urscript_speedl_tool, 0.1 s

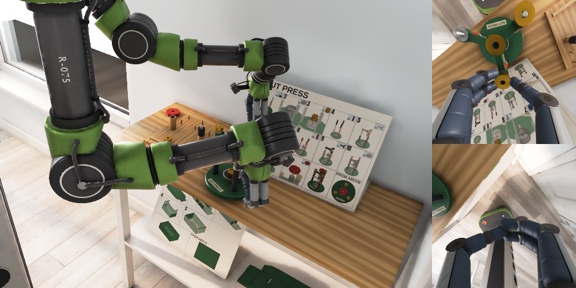R 118 593 676, 0 100 1, 26 0 -97, 0, tips 0 -4 128, 12 4 130, -12 5 130. L 147 560 991, -1 100 -2, -29 2 96, 17, tips 0 18 145, 12 -17 147, -12 -17 146. Base. Camera 770, 4 55 84, 100 -7 0

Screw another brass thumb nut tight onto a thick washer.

speedl(in_tool([0.000, 0.000, 0.000, 0.00, 0.00, 0.00]), a=5) # right
rq_move(255) # right
set_thumb([0.000, 0.000, 0.000]) # right
set_index([0.000, 0.000, 0.000]) # right
set_middle([0.000, 0.000, 0.000]) # right
speedl(in_tool([0.002, 0.003, 0.026, 0.00, 0.00, 0.00]), a=5) # left
rq_move(251) # left
set_thumb([0.000, 0.000, 0.000]) # left
set_index([0.000, 0.000, 0.000]) # left
set_middle([0.000, 0.000, 0.000]) # left
set_base([0.000, 0.000, 0.00])
